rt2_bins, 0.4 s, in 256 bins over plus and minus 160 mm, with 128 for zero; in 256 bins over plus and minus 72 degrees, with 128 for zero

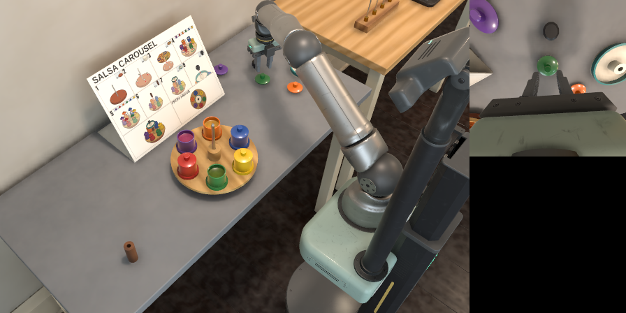R 633 -241 70, 1 0 -100, -37 -93 0, 36. Base. Camera -180 816 1203, 42 -47 -78, -74 -67 0

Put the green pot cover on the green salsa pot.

0 128 128 113 128 128 128 173 128 128 128
